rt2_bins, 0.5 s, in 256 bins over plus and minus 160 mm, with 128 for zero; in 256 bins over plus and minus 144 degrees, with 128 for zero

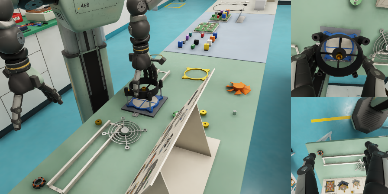R 367 -387 164, -1 0 -100, -41 91 1, 126, tips 0 -75 145, 23 73 146, 0 74 147, -23 73 147. L 383 17 95, 0 -1 -100, 43 -90 1, 115, tips 0 66 146, 23 -62 148, 0 -66 146, -23 -63 147. Base. Camera 1059 -462 573, -68 49 -54, 62 78 -8

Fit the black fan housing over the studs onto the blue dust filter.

0 128 128 128 128 128 128 0 128 128 128 128 128 128 128 128 128 128 128 128 129 129 115 128 128 128 54 128 129 128 128 128 128 128 129 129 128 128 128 128 128 128
